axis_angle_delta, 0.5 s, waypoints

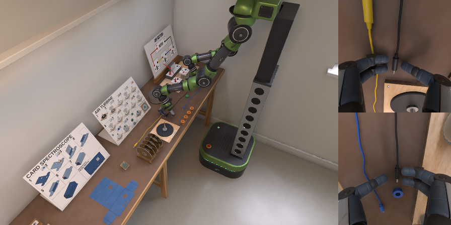R 422 -3 846, 3 0 -100, 100 2 3, 26, tips 0 -22 129, 12 21 130, -12 21 130. L 454 410 821, 3 0 -100, -100 1 -3, 24, tips 0 21 129, 12 -19 130, -12 -20 130. Base. Camera -161 1421 2138, 34 -59 -73, -87 -48 -2

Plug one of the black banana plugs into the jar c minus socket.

right position: 0.5 -0.2 -2.6; rotation: 0.08 -0.06 -1.00 4.0; gripper: 2.4; thumb: 0.0 0.1 0.0; index: 0.0 -0.1 0.0; middle: 0.0 -0.1 0.0
left position: 0.1 0.0 -0.4; rotation: -0.51 -0.49 -0.71 0.7; gripper: 2.3; thumb: 0.0 0.0 0.0; index: 0.0 0.0 0.0; middle: 0.0 0.0 0.0
base: 0.0 0.0 0.0
